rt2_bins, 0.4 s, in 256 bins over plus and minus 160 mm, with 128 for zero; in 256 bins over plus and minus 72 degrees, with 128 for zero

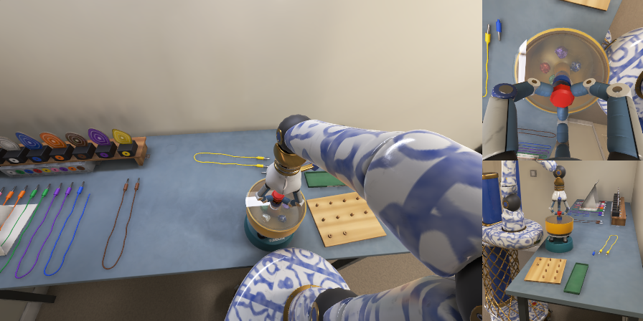R 304 165 229, -1 0 -100, -99 -15 1, 30, tips 0 -24 132, 19 10 132, -20 11 132. Base. Head 19 52. Camera 11 175 754, 58 20 -79, 32 -95 0

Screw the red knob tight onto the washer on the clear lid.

0 128 128 124 128 128 118 228 128 128 128 128 128 128 128 128 128 128 128 128 128 128
